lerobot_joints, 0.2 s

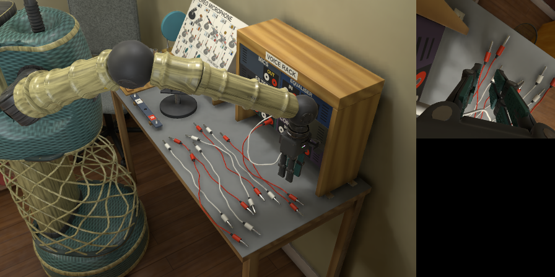R joints 123 18 26 69 -37 -67 56, 925 -264 907, -4 -4 -100, -61 -79 6, 27. Torso joints 530. Camera 834 -1209 1827, -13 75 -65, 99 15 -3
{"j1.pos": 123.3, "j2.pos": 18.2, "j3.pos": 25.9, "j4.pos": 68.7, "j5.pos": -37.1, "j6.pos": -66.9, "j7.pos": 56.4, "grip.pos": 24, "t1.pos": 529.6}

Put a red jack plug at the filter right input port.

{"j1.pos": 121.6, "j2.pos": 18.1, "j3.pos": 25.0, "j4.pos": 69.2, "j5.pos": -37.3, "j6.pos": -64.0, "j7.pos": 57.5, "grip.pos": 24, "t1.pos": 529.9}
